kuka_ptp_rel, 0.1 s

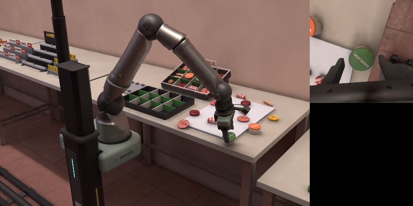R joints 65 25 1 112 29 38 -16, 320 -417 59, 33 1 -94, -88 -34 -32, 70. Torso joints 487. Base. Camera -831 -1109 762, 66 64 -39, 69 -72 -3

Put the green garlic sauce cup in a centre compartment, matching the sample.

PTP_REL {A1 -0.05, A2 0.25, A3 0.08, A4 0.06, A5 0.13, A6 -0.33, A7 -0.09}
